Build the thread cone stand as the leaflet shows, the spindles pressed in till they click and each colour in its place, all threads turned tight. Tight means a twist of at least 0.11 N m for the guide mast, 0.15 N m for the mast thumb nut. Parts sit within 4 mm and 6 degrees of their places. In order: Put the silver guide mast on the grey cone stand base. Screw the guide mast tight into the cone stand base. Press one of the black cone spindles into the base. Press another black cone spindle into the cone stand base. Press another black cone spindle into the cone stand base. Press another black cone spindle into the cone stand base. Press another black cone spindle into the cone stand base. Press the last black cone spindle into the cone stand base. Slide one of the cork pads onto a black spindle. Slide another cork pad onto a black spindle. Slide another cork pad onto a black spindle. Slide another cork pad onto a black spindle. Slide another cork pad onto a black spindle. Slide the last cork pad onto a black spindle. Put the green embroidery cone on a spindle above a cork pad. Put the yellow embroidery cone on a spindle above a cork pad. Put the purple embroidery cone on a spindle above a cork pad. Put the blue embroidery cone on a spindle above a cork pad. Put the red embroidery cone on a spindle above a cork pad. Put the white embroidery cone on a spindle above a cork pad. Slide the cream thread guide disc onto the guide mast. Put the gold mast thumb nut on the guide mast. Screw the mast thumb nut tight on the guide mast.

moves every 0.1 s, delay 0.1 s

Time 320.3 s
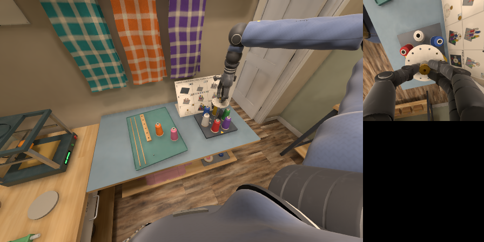C547 R566623418500600500484500599021t500477676i515520677m485522677e646517348

R500499499500453500500i500501500m500501500
R500498499500453500500m500500499e500497499
R501498499500454500500m500500499
R500498499500453500500t500499500m500501500e499497500
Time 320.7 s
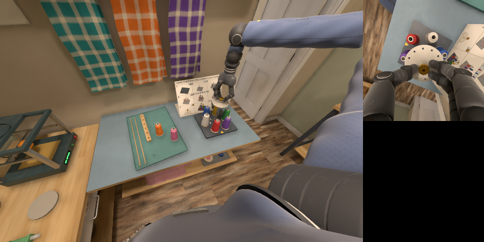C547 R567623418500600500423500564023t500476676i515521677m485522677e646516348

R500499500500453500500i500502501
R500498500500454500500m500501501e499497500
R500498500500454500500
R499498500500453500500t500499500m500501501e498496501
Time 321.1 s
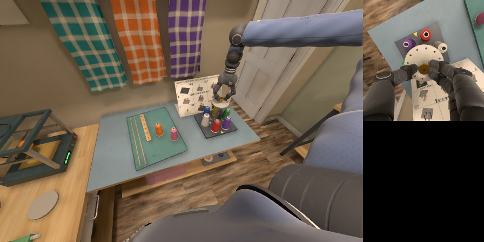C547 R567623419500600500400500499025t500475676i515523678m485523677e645514348

R499498500500453500500i500501500
R498498500500453500500e497495501
R498499499500453500500i500501500
R498498499501454500500
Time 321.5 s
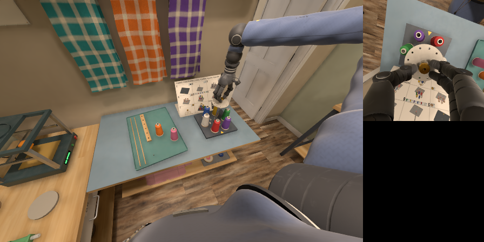C547 R567623419500600499425500434027t500474676i515524678m485524678e644511348

R499498499500455500500
R499498499500454500500
R498498499500452500500
R498498498500452500500e498497501
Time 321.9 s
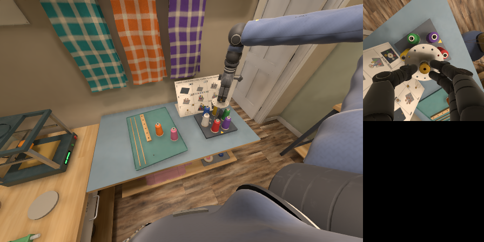C547 R566623419500600499486500401027t500474676i515524678m485524678e643511348

R498498498500452500500
R497498498500451500500e498495500
R498499498500451500500
R498498498501451500500e498495499
